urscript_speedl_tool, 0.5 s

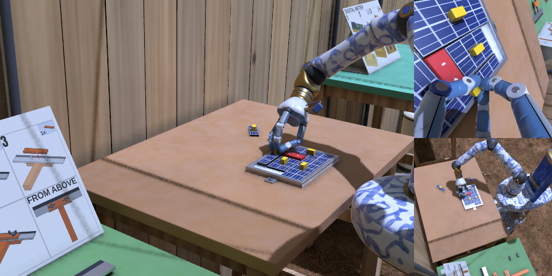R 200 552 1399, -44 64 -64, -89 -40 21, 4, tips 0 -12 146, 3 1 144, -12 8 146. Camera 592, 1 36 93, 100 -2 0

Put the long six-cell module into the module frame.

speedl(in_tool([-0.008, -0.006, 0.003, 0.00, 0.00, 0.00]), a=5)
rq_move(255)
set_thumb([0.001, -0.008, 0.004])
set_index([0.000, 0.000, 0.000])
set_middle([-0.007, 0.008, 0.005])
